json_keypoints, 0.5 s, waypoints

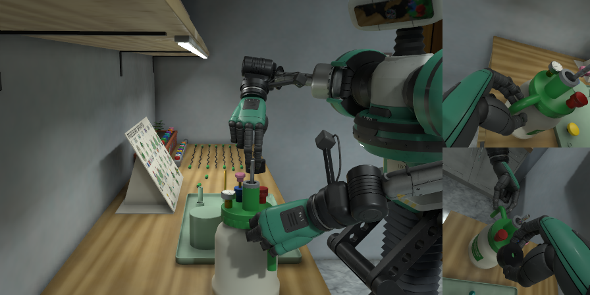R 398 30 273, -1 0 -100, 40 92 -1, 37, tips 15 21 124, 24 72 126, 7 72 125, -10 42 56, -22 42 51. L 410 195 180, -10 -81 -58, -99 -1 17, 21, tips 15 -29 124, 24 -65 126, 6 -65 126, -10 -40 66, -22 -39 59. Base. Camera 622 859 474, -17 -96 -20, -98 17 1
{"right": {"points": [399.1, 30.1, 393.0, 386.9, 3.6, 273.2, 409.3, 55.5, 272.8], "thumb": [15.4, 20.8, 124.4], "index": [23.9, 72.5, 125.6], "middle": [6.5, 72.2, 125.4], "ring": [-10.2, 42.0, 56.2], "little": [-21.9, 42.0, 50.7]}, "left": {"points": [421.8, 292.1, 249.5, 390.2, 194.8, 183.5, 430.6, 195.0, 176.6], "thumb": [15.1, -29.0, 124.4], "index": [24.0, -65.2, 125.6], "middle": [6.0, -64.8, 125.6], "ring": [-9.9, -40.0, 65.8], "little": [-21.5, -39.1, 59.5]}, "base": [0.0, 0.0, 0.000]}

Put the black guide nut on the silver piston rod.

{"right": {"points": [427.4, 109.6, 464.6, 420.5, 90.1, 344.6, 433.4, 129.9, 344.7], "thumb": [16.4, 38.8, 119.9], "index": [22.9, 63.0, 123.5], "middle": [6.4, 63.9, 123.2], "ring": [-10.3, 43.0, 56.1], "little": [-21.5, 42.1, 50.5]}, "left": {"points": [421.8, 292.1, 249.3, 390.5, 194.7, 183.3, 430.3, 194.9, 176.5], "thumb": [14.4, -29.4, 124.4], "index": [24.0, -65.0, 125.5], "middle": [5.5, -64.5, 125.5], "ring": [-10.0, -39.9, 65.4], "little": [-20.7, -38.6, 59.6]}, "base": [0.0, 0.1, 0.000]}
